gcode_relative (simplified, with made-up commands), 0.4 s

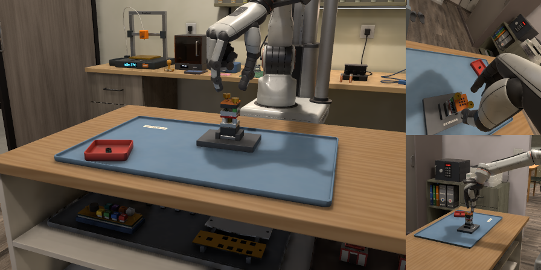R 657 30 158, 2 -5 -100, 80 -59 4, 27, tips 21 33 176, 21 100 178, 9 62 105, -14 57 93, -30 56 84. Base. Camera 1500 342 312, -87 -40 -30, -42 91 1

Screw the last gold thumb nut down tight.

G91 G1 X-6.4 Y-4.9 Z-0.8 A0.7 B0.7 C15.4 S27.0
